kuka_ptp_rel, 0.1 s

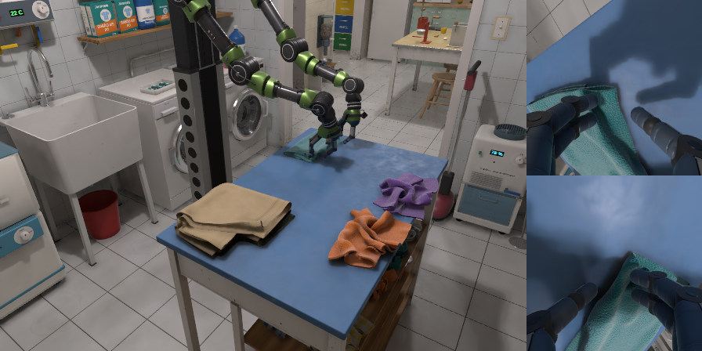R joints -10 33 47 19 -62 155, 621 -91 896, -34 -1 -94, -80 -53 29, 35, tips 0 -27 146, 12 25 147, -12 26 147. L joints -8 35 43 20 -60 153, 637 104 896, -32 0 -95, 81 -52 -28, 35, tips 0 27 146, 12 -26 147, -12 -26 147. Torso joints 780. Base. Camera 1268 -1390 1638, -51 70 -51, 82 57 -3

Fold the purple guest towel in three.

R: PTP_REL {A1 0.18, A2 -1.31, A3 3.20, A4 0.49, A5 -0.66, A6 -0.94}
R: GRIP(42.3)
R: SET_thumb({thumb_x 0.0, thumb_y -1.5, thumb_z 0.0})
R: SET_index({index_x 0.0, index_y 1.1, index_z 0.1})
R: SET_middle({middle_x 0.0, middle_y 1.2, middle_z 0.0})
L: PTP_REL {A1 0.02, A2 -1.43, A3 3.47, A4 0.18, A5 -0.85, A6 -0.85}
L: GRIP(43.3)
L: SET_thumb({thumb_x 0.0, thumb_y 1.1, thumb_z 0.0})
L: SET_index({index_x 0.0, index_y -1.3, index_z 0.0})
L: SET_middle({middle_x 0.0, middle_y -1.3, middle_z 0.0})
